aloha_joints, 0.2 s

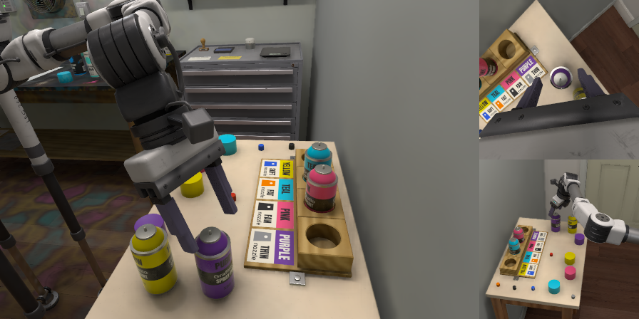R joints -1 104 93 85 93 72 -48, 729 -439 980, 30 -24 -92, -63 -78 0, 70. Torso joints 628. Camera 766 -722 1248, 3 85 -52, 100 -6 -6
[-0.011, 1.810, 1.631, 1.487, 1.615, 1.261, -0.830, 0.64, 0.628]

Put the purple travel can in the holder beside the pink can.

[-0.011, 1.777, 1.663, 1.498, 1.650, 1.227, -0.847, 0.64, 0.628]
